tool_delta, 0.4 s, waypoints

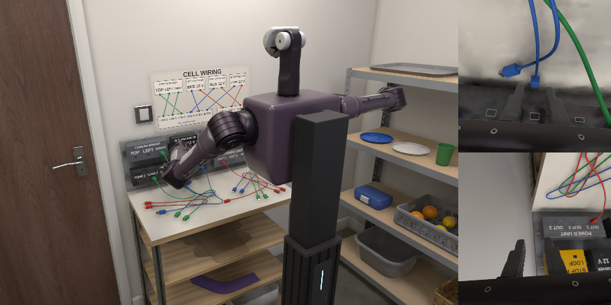R 296 580 1622, -50 64 58, -76 -1 -65, 26. L -261 731 1537, -27 84 47, -87 0 -49, 29. Base. Camera 792, -1 36 93, 100 2 0

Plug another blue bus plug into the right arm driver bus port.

R500500500 L498501554503500503500
